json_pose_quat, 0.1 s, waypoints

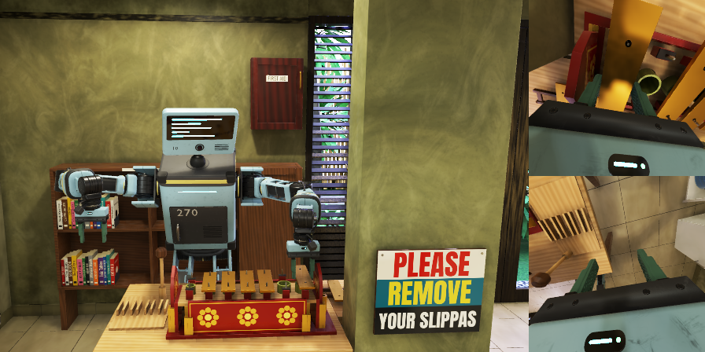R 481 -368 1013, 0 0 -100, 0 -100 0, 70. L 646 404 920, 1 1 -100, 0 -100 -1, 52. Base. Camera 2189 156 1538, -98 7 -17, 7 100 1
{"right": {"position": [0.481, -0.368, 1.013], "rotation": [0.001, 1.000, -0.002, 0.000], "gripper": 0.070}, "left": {"position": [0.646, 0.404, 0.920], "rotation": [0.003, -1.000, 0.001, -0.003], "gripper": 0.052}, "base": [0.000, 0.000, 0.000]}

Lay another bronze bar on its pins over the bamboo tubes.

{"right": {"position": [0.480, -0.368, 1.013], "rotation": [-0.003, 1.000, -0.003, -0.002]}, "left": {"position": [0.646, 0.403, 0.913], "rotation": [0.001, -1.000, 0.002, 0.002], "gripper": 0.040}}
